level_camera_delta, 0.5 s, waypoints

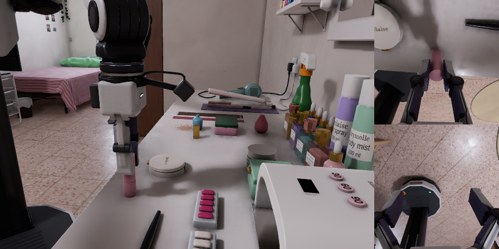R -478 15 108, 0 100 0, -80 0 -60, 96. L -93 190 391, 0 100 0, -9 0 -100, 20. Camera 253, 1 31 95, 100 -2 0

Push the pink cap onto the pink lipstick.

R500499501500500500500 L500490500500500500480
